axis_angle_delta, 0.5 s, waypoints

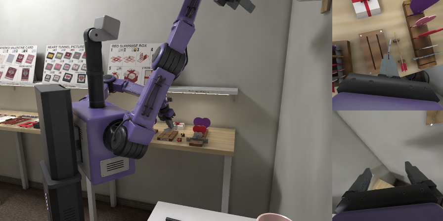R 547 -277 673, 89 -11 -44, -25 -93 -27, 94. L 539 180 82, 46 11 -88, 26 -97 1, 1. Base. Camera -241 -913 496, 55 80 -23, 83 -56 0

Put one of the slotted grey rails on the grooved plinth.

right position: 0.0 0.0 0.0
left position: 0.0 5.7 -1.1; rotation: 0.01 0.03 1.00 22.3; gripper: 0.0
base: 0.0 0.0 0.1
